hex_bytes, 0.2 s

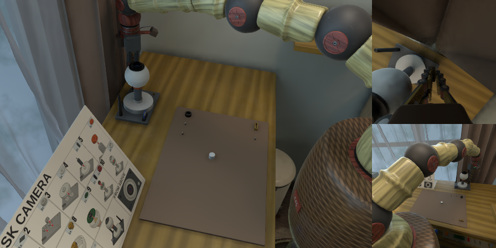R -150 740 1020, 0 100 0, -32 0 95, 8. Camera 829, 4 69 72, 100 -6 0

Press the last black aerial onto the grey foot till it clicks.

7FD7FC7FB800800800FFF
